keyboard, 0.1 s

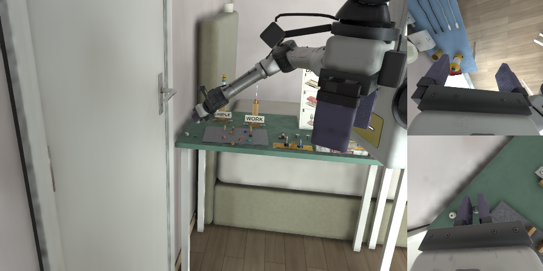R -18 534 1591, -49 67 55, 74 0 67, 15. L 170 147 416, -6 100 -1, 57 4 82, 94. Camera 598, 1 36 93, 100 -2 0

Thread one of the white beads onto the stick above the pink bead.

R> d17 r14 w6 e2 x15
